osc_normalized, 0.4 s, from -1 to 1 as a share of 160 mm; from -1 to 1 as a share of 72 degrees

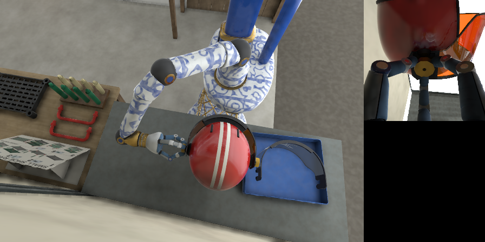R 475 -155 204, 2 100 1, -85 1 52, 28, tips 0 -22 145, 18 11 145, -20 11 145. Base. Camera 665 -84 1012, -35 -11 -93, -20 98 -4

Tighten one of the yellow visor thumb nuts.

[-0.003, -0.007, 0.001, -0.004, -0.111, 0.001, 0.53, 0.000, -0.052, 0.016, 0.063, 0.034, 0.017, -0.060, 0.038, 0.019, 0.000, 0.000, 0.000]
